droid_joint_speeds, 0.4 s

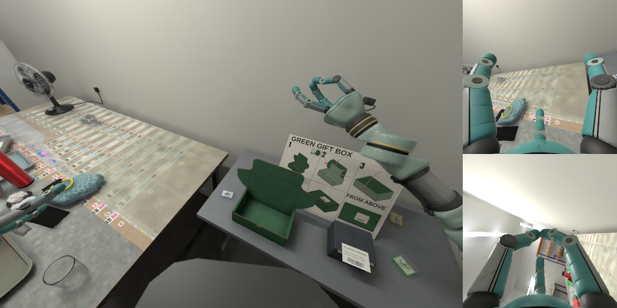R joints 51 50 -39 117 18 -21 -95, 612 -175 512, 78 55 30, 0 48 -88, 37, tips 0 -8 146, 8 5 147, -54 31 146. L joints -28 25 79 142 -112 71 -116, 290 483 370, 100 -1 -7, 0 -99 15, 142, tips 0 82 147, 71 -41 147, -71 -41 147. Torso joints 416. Base. Head 6 41. Camera 107 9 679, 75 8 -66, 10 -99 0

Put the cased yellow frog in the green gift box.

[0.05, 0.29, -0.04, 0.01, 1.04, -1.05, 0.47, 0.75, 0.000, 0.000, 0.000, 0.000, 0.000, 0.000, 0.000, 0.000, 0.000, 0.00, 0.00, 0.00, 0.00, 0.00, 0.00, -0.01, 0.00, 0.000, 0.000, 0.000, 0.000, 0.000, 0.000, 0.000, 0.000, 0.000, 0.002, 0.000, 0.000, 0.000, 0.00, 0.00]
